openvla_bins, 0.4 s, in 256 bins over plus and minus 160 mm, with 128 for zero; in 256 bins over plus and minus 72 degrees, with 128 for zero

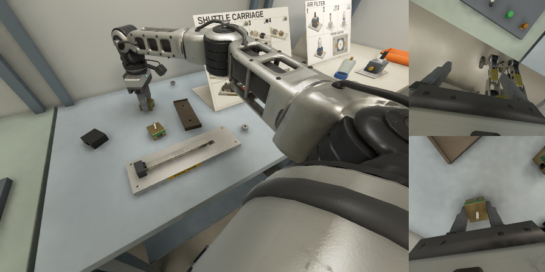R -210 -118 582, 0 71 71, -1 71 -71, 40. L -398 237 31, -1 71 70, 72 -48 50, 110. Base. Head -44 45. Camera 344, 0 -71 -71

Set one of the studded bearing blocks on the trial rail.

132 109 104 128 126 125 69 128 128 128 128 128 128 255 128 128 128 128 128
